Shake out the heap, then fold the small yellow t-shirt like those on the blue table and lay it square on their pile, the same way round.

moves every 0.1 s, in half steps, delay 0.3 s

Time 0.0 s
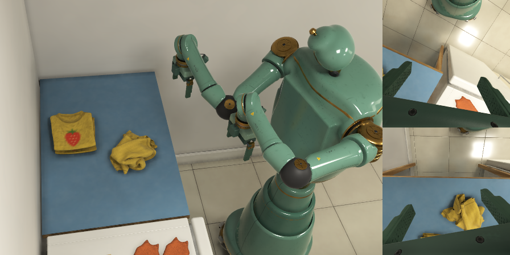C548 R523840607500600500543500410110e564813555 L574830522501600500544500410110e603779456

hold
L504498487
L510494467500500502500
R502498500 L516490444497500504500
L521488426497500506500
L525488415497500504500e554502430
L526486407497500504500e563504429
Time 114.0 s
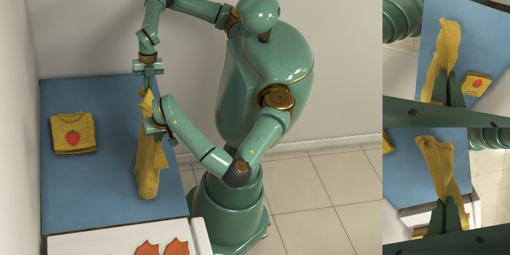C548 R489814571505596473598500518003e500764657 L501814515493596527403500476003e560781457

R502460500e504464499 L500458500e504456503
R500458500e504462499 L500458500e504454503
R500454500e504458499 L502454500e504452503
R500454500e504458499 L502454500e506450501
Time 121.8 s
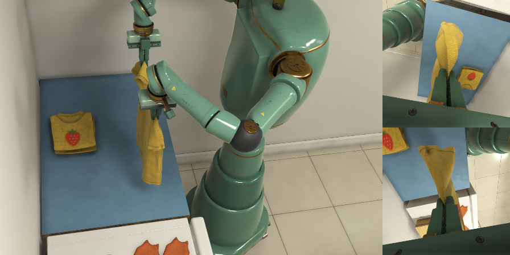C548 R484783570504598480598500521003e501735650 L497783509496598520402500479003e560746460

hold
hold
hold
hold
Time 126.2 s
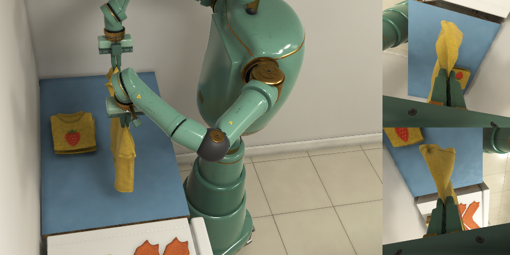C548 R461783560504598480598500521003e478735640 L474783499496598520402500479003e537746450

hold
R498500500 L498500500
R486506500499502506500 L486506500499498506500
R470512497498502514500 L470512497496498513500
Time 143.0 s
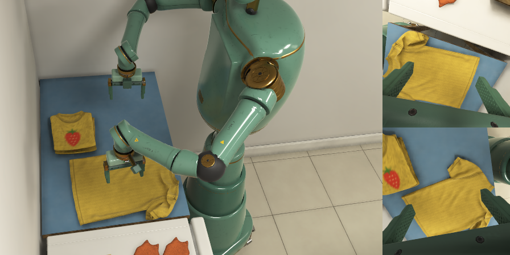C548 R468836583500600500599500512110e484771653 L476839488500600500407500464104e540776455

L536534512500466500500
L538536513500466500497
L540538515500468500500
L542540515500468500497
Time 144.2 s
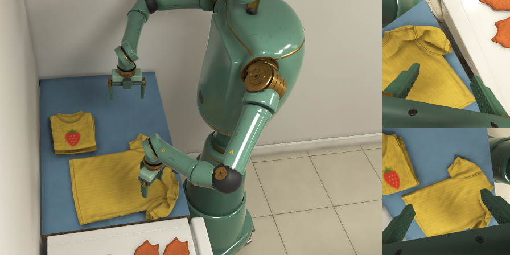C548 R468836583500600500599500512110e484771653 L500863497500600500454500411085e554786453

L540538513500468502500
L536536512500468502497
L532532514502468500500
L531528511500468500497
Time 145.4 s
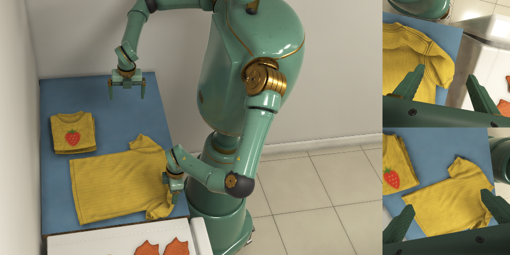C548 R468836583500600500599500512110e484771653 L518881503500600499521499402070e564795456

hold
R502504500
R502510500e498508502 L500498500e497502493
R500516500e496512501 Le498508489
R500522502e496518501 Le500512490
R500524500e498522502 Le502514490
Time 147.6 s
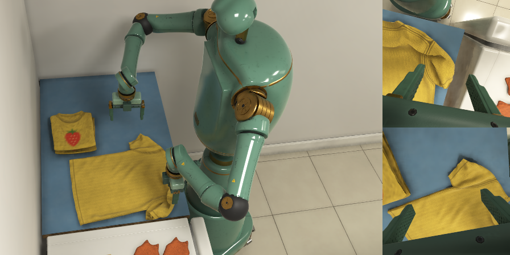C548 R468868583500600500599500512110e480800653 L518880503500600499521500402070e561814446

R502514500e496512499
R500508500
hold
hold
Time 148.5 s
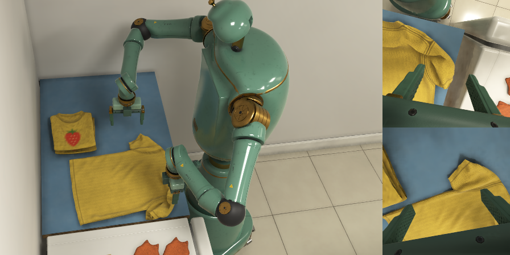C548 R468873583500600500599500512110e479805653 L518881503500600499521499402070e560817444

R512498524500532500500 L491514492
R515498529500532500488 L490516490500498500494
R519498534500534500500 L488518488
R520496536500534500495 L486520487502498500495
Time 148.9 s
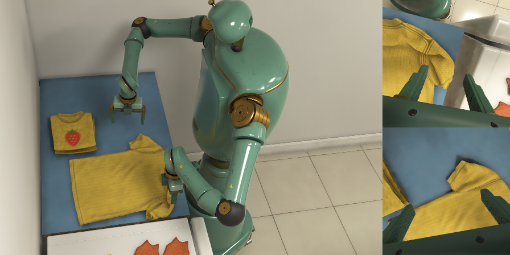C548 R470873586500600500600500496110e479804656 L517883502500600499522499402059e560817445

R522496538500532500500 L486522489
R522496540500532498496 L486522489500498502494
R523498544500532498500 L489522492
R523498544502534500496 L491522494500498500500
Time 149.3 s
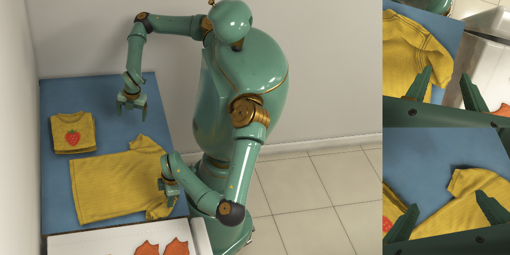C548 R474873594499600500596501472094e482802664 L514887499500600500523500403048e560818445

R525496545502534500500 L493524495
R523496542500532500496 L495524495
R523496542500532498500 L494526497
R522498540500532498496 L494528497
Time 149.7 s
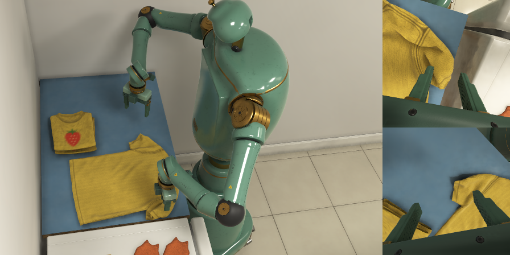C548 R478872603499600500586501449086e486800672 L512892498500600500524500403042e560820446

R520498538500532500500 L496530497
R519498534500534500496 L496530497
R517496529500534498500 L496526499
R514498527500532498496 L496522499
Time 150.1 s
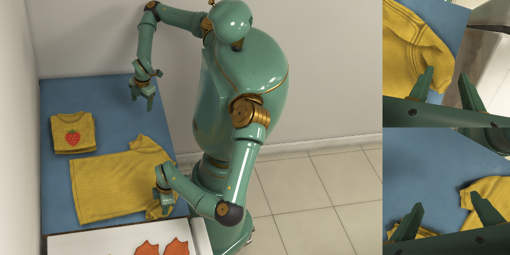C548 R483871611499600500572500431078e492799681 L510898497500600500524500403042e560823448

R510498522502532500500 L498518500
R508498515502530500500 L500514498
R505498507500520500500
R502500502 L500502500
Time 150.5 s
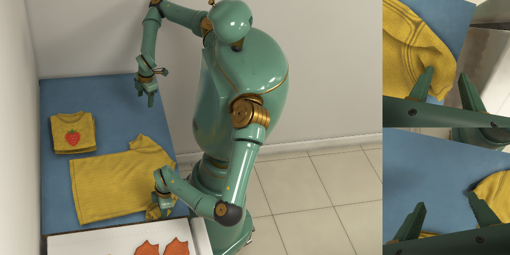C548 R486871617500600500553500415070e496798686 L509903497500600500524500403042e560825449

hold
hold
hold
hold
hold
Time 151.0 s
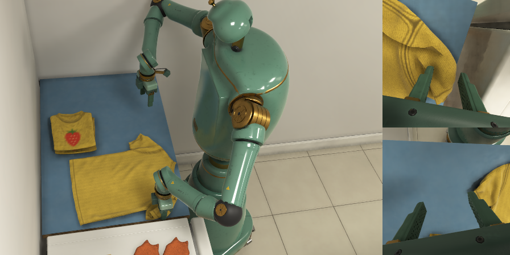C548 R486871618500600500545500411070e497797687 L510904497500600500524500403042e560826450

L500504500
L500508500
L500510500
L500508500
L502508500
L502510500
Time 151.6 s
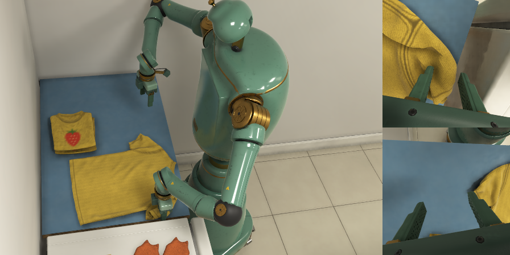C548 R486871618500600500545500411070e497797687 L509906497500600500524500403042e560826450

L500510500
L500510500
L500500500
L502498498
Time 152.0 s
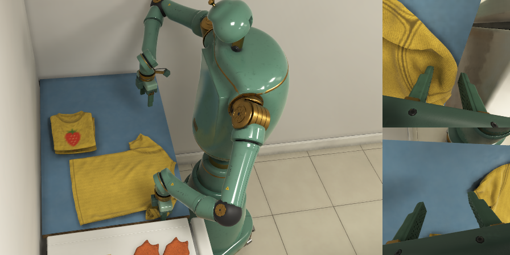C548 R486871618500600500545500411070e497797687 L509907497500600500524500403042e560827451

hold
hold
hold
hold
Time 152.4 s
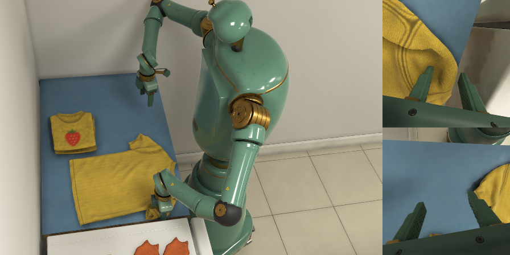C548 R486871618500600500545500411070e497798687 L509907497500600500524500403042e560827451

hold
L500500500500500500491
hold
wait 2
L500502500500500500490
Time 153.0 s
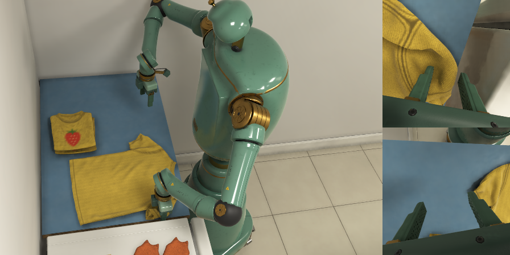C548 R486871618500600500545500411070e497797687 L509907497500600500524500403033e560827451

L500502500500500500490
L502502500
hold
L500504498498500500490
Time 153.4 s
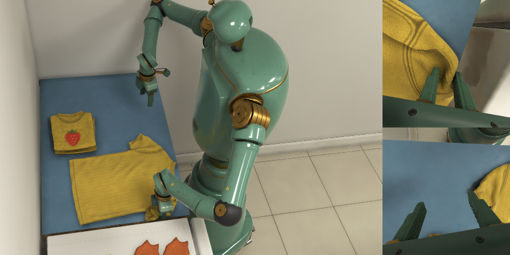C548 R486871618500600500545500411070e497797687 L509907497500600501524501403023e560827451

L500502498498500500490
hold
L502504500500500500503
L502504500500500500495
hold
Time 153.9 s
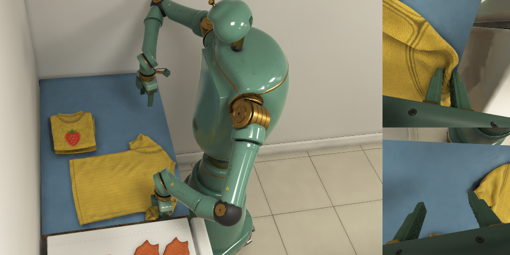C548 R486871618500600500545500411070e497797687 L509907497500600500524500403013e560827451

hold
L502502498
L502502498500500500495
hold
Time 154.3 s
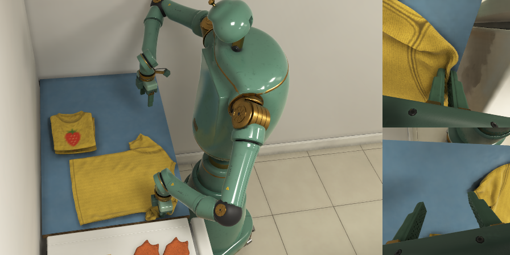C548 R486871618500600500545500411070e497797687 L509907497499600500524500403007e560827451

L500504498
hold
hold
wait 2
L500494502496500497500
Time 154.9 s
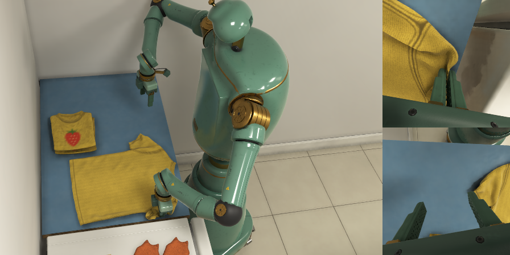C548 R486871618500600500545500411070e497797687 L509907497499600500524501403004e560827451

L499482506492500497500
L496472513490500496500
L495464517490500498500
L497464520492500497500
L494464523492500497500
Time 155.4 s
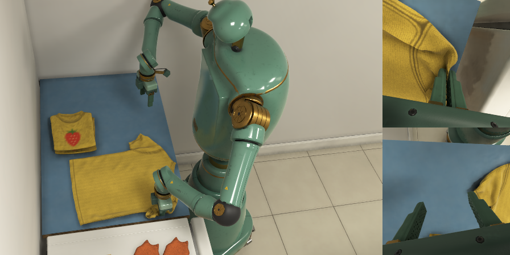C548 R486871618500600500545500411070e497798687 L509904498501600496524496403004e558827451

L490464535489500496500
L488462547486500498500
L484462560484500497500
L483464566485498495500
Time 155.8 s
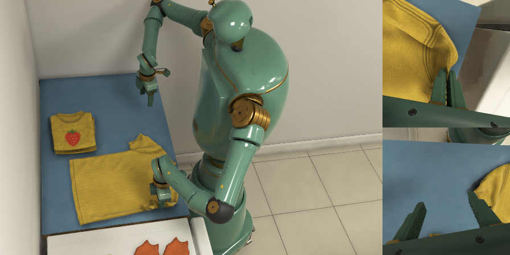C548 R486871618500600500545500411070e497797687 L508896504503599490524489403004e551828454

L484470558485500495500
L489476543485500495500
L494486523
L499494508496500499500
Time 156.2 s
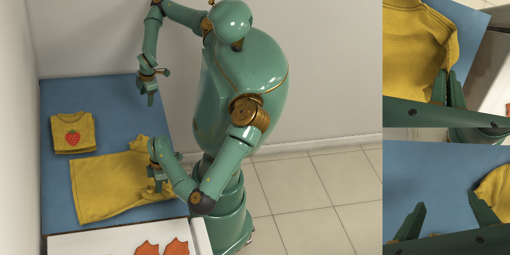C548 R486871618500600500545500411070e497797687 L504889516505598479523478405004e536829464

L502500500
hold
hold
hold
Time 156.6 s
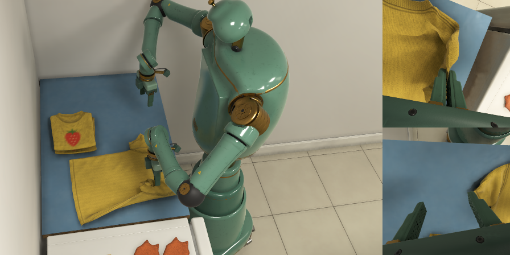C548 R486871618500600500545500411070e497797687 L504887519506596474523473406004e531828468

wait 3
L500500502
L498502514496500499500
L493506527492502497500
L489508539490502498500
L489512543488502498500
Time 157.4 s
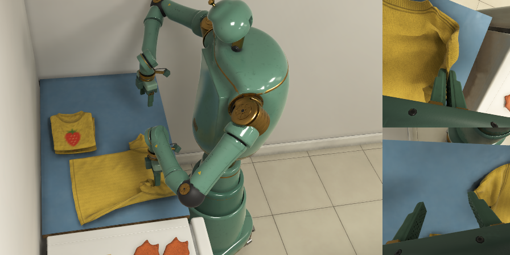C548 R486871618500600500545500411070e497797687 L504888519507596474523473406004e530828469

L489514543490504498500
L489514539490504498500
L492518533490502498500
L493522529490500498500
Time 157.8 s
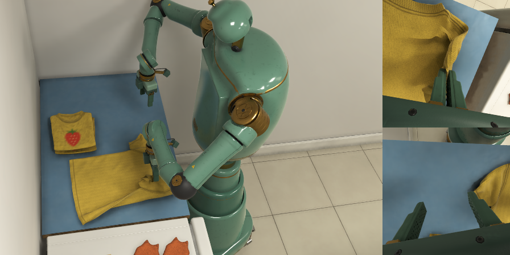C548 R486871618500600500545500411070e497797687 L501890527508594467521466409004e522829480

L494526525492500499500
L494528523492500499500
L495528519492500499500e503520543
L495526517490502498500
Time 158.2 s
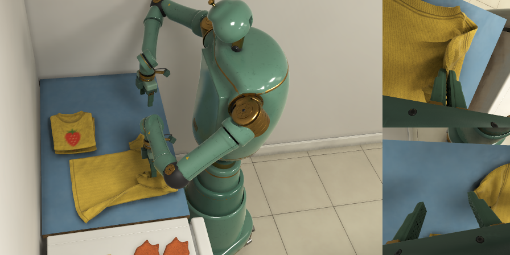C548 R486871618500600500545500411070e497797687 L499894534509591460520459411004e518831490

L498522514490502498500
L498516510492500499500
hold
hold
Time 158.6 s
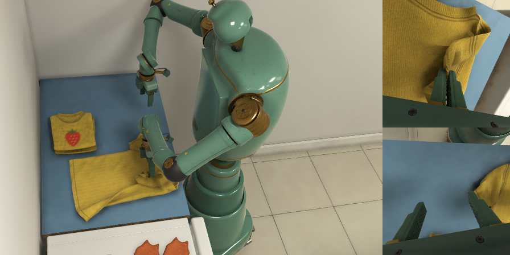C548 R486871618500600500545500411070e497797687 L498900538511588454518452414004e518834499

hold
L500500500
hold
hold
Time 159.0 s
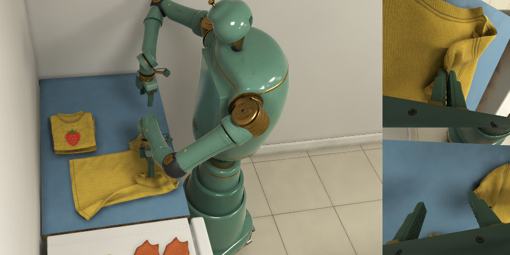C548 R486871618500600500545500411070e497797687 L498902539511587452518450415004e518835501

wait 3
L500502500496502499500
L500506502492502501500
L500508502492502501500
L500506502494500499510
L500504502496500499509
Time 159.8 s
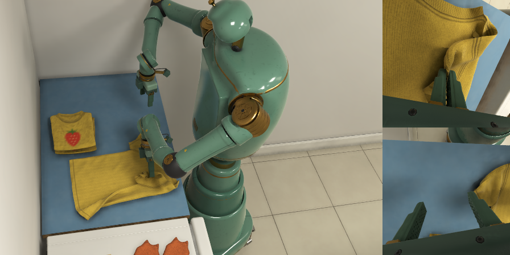C548 R486871618500600500545500411070e497797687 L498902539511586450518449416004e518835503

hold
hold
L502498500500500500513
hold
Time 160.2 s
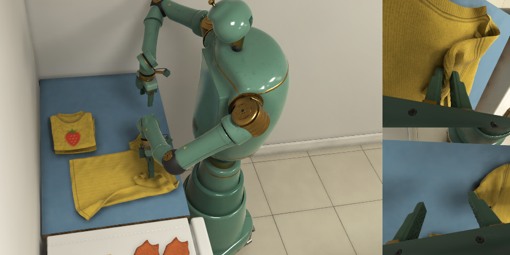C548 R486871618500600500545500411070e497797687 L498904540511584447517446418013e518835505

L500498500
hold
hold
hold
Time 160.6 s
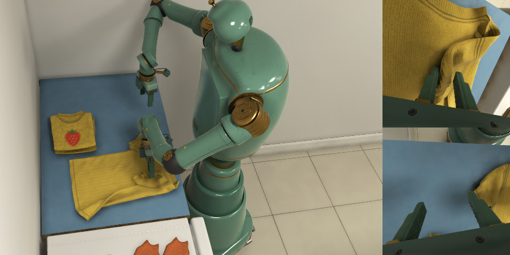C548 R486871618500600500545500411070e497797687 L498903540511584447517445418026e518835505

L500498502
L499496508
L498494514
L496488522
L494484525
L492480523
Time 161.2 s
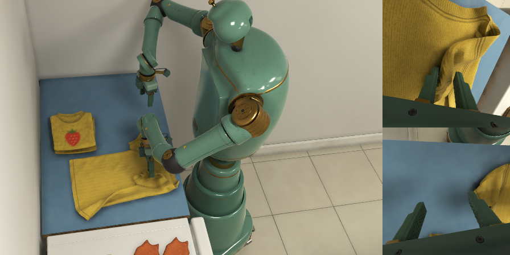C548 R486871618500600500545500411070e497797687 L497903541511584447517445418026e517835507

L493476519502500500500
L494468509508500503500e478470488
L491462503513500506500e477466468
L490454496515500509500e481470456
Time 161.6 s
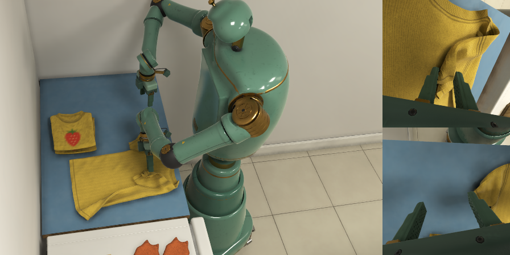C548 R486871618500600500545500411070e497797687 L496899546511584447517446418026e515832510

L487446494517500509500e488472453
L485448491515500507500e492474454
L483454491515500507507
L480464485513500506500
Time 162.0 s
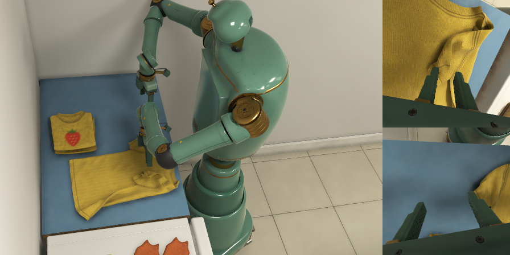C548 R486871618500600500545500411070e497798687 L494889546506590456520456413026e511825502

L476470476513502506514
L471476465511502506500
L467478456511500506506
L460478447511500508500
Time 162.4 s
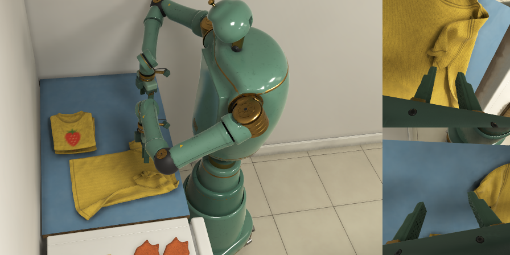C548 R486871618500600500545500411070e497798687 L489881543501594466521466408040e511822493

L457478440511502508507e530504444
L456480434511502506500e533506447
L455482430511502506507
L453482429511502508500
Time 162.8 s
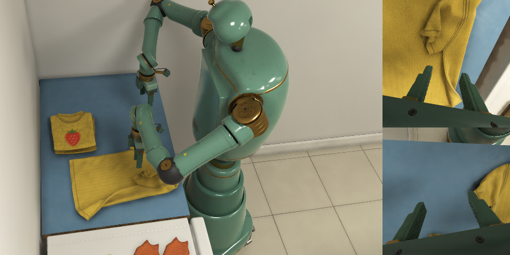C548 R486871618500600500545500411070e497798687 L481876532495596474522476406053e516821481

L455484432511502508507
L458486434511500508500
L460486438511500506506
L465488445511502506500
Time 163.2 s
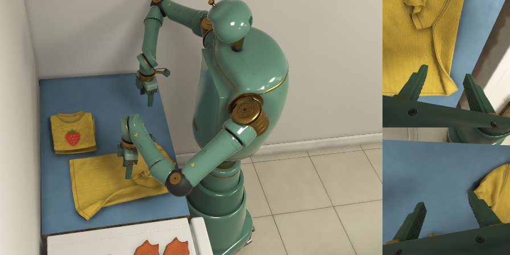C548 R486871618500600500545500411070e497797687 L471873518491598483521485403067e522821471

L470490452511502508507
L476492463511502508500
L482492475511502508500
L492496488
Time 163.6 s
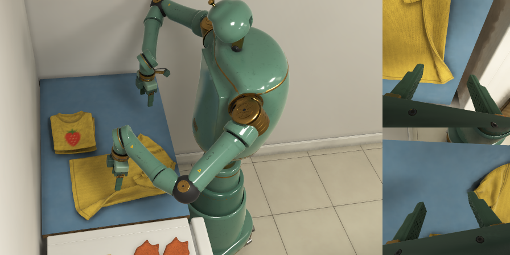C548 R486871618500600500545500411070e497797687 L463870506486599491521494402080e527820464

hold
L500500500
hold
hold
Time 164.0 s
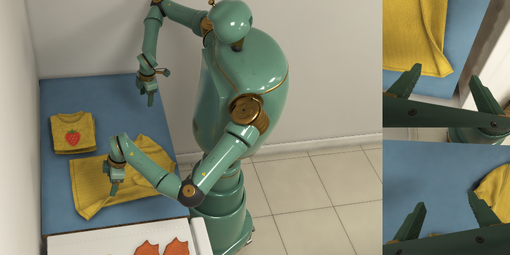C548 R486871618500600500545500411070e497797687 L461870502483598496520500402080e530820462

R500502500 L502498502
R500510500e502516500 Le498510500
R502518500e502528502 L500496500e497514495
R502524500e502536502 L500498500e493516493
R500528500e500538502 Le491516490
R500534500e498542502 Le490518488
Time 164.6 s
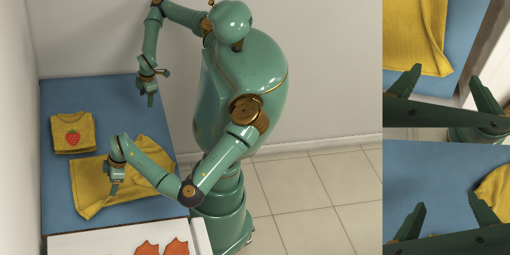C548 R486873618500600500545500411070e497801687 L461870502483598496520499402080e529822462

R502538500e498546502 Le488518488
R500540500e498548502 Le488518488
R500540500e498548502 Le486518487
R502540500e496548501 Le486518487
